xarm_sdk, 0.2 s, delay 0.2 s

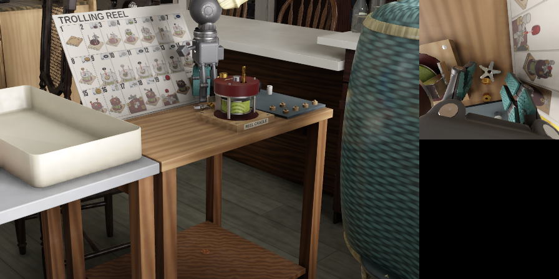R 725 -125 45, 0 0 -100, 84 -55 0, 63. Camera -363 1101 473, 62 -71 -33, -75 -66 1
arm.set_servo_cartesian([725.3, -125.4, 44.8, 179.9, -0.2, 56.9])
arm.set_gripper_position(477)

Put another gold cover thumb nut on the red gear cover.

arm.set_servo_cartesian([724.5, -124.5, 36.7, 179.8, -0.2, 56.8])
